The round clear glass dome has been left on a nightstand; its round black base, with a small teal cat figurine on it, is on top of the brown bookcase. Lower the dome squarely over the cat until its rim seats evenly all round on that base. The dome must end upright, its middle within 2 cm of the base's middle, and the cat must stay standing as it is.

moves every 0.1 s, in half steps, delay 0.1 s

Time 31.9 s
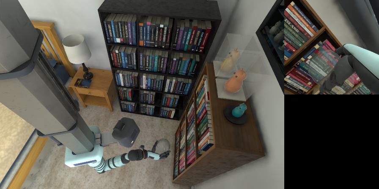C554 R537795338568523570572500430096t515488623i526604625m505601626r485598622l462596606e416836312

R500452500i501488503m499493500r498496501e505460501
R500458500i501488503m499493501r498497501e503460501
R500462500i501488503m499493501r498497501e500460500
R500460500i501488503m499493501r498497500e500460500
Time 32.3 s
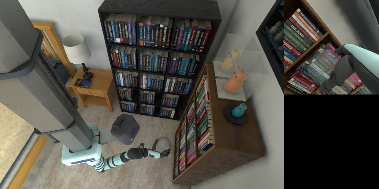C554 R537785338568523570572500430096t515488623i526604625m505601626r485598622l462596606e417827312

R500460500i501488503m499493500r498497500e500460500
R500462500t502534504i501488503m499493500r498497500e500460500
R500462500i501489503m499493500r498496501e500460500
R500462500i501489503m499493500r498497501e500460500
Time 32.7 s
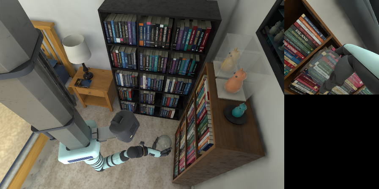C554 R537776338568523570572500430096t515488623i526604625m505601626r485598622l462596606e417818312

R500462500t503534504i501489503m499493500r498496501e500460500
R500460500i501489503m499493501r498496501e503460501
R500458500i501489503m499492501r498497500e503460501
R502460499i501489503m499492501r498496500e500460500
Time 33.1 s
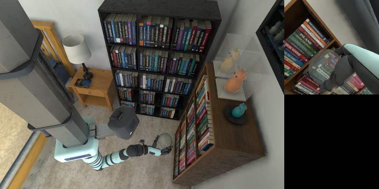C554 R537768338568523570572500430096t515489623i526604625m505602626r485599622l462596606e417809312

R500462500i501489503r498496501e500460500
R500462500i501488503r498495501e500460500
R500460500i501488503r498495501e500460500
R500460500i501488503r498495501e500460500
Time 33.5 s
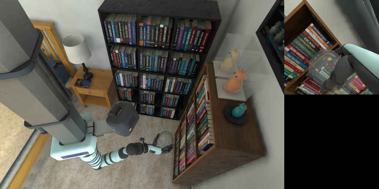C554 R537759338568523570572500430096t515489623i526604625m505602626r485600622l462596606e417800312

R500460500i501488503r498495501e500460500
R500458500i501488503r498495501e503460501
R500458500i501488503m499490501r498495501e503460501
R500460500i501488503r498495501e500460500
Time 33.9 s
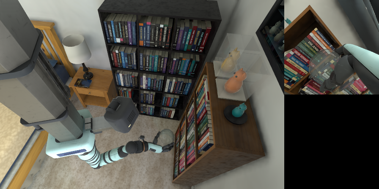C554 R537750338568523570572500430096t515490623i526604625m505603626r484600622l462596606e417792312

R500462500i501488503m499490500r498495501e500460500
R500462500i501488503m499490500r498495501e500460500
R500460500t502531503i502488503m499490500r498495501e500460500
R500460500i502488503m499489501r498495501e500460500
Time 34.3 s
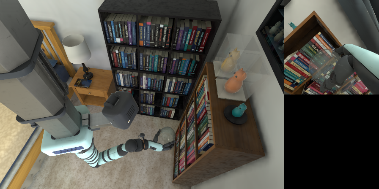C554 R537741338568523570572500430096t515490623i526604625m505603625r484600622l462596606e417783312

R500458500i502488503m499489501r498495501e502460499
R500460500i502488503m499489501r498495501e500460500
R500460500i502488503m499489501r498494501e500460500
R500462500i502488503m499489501r498494501e500460500
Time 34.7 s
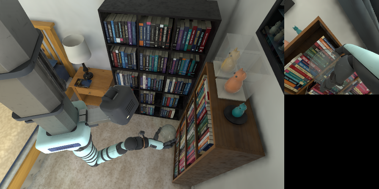C554 R537733338568523570572500430096t515491624i526605625m505603625r484601622l462596606e417774312

R500460500t501530503i502487503m499489501r498494501e500460500
R500460500i502487503r498494501e500460500
R500458500i502488503r498494501e502460499
R500460500i502488503r498494501e500460500
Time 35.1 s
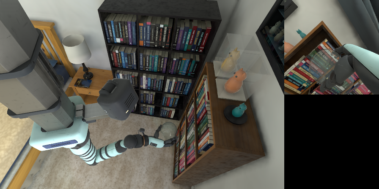C554 R537724338568523570572500430096t515491624i526604625m505603626r484601622l462596606e417765312

R500460500i502488503r498494501e500460500
R500460500i502488503r498494501e500460500
R500460500i502488503r498494501e500460500
R500462500i502488503r498494501e500460500
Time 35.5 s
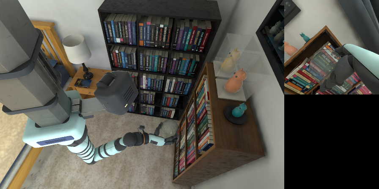C554 R537715338568523570572500430096t515491624i526604625m505603626r484601622l462596606e417756312

R500466500i502488503r498494501e497460499
R502470499t501529503i502488503m499488501r498494501e493460500
R500478500i502488503m499488501r498494501e495468499
R500484500i502488503m499488501r498494501e497482499
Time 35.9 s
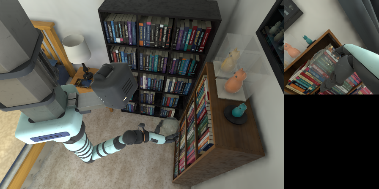C554 R537709338568523570572500430096t515491624i526604625m505603626r484601622l462596606e416748312

R500490500i502488503m499488501r498494501e502492499
Ri502488503m499488501r498494501
Ri502488503m499488501r498494501
Ri502488503m499488501r498494501
Ri502488503m499488501r498494501
Ri502488503m499488501r498494501
R505490501i502488503m499488501r498494501
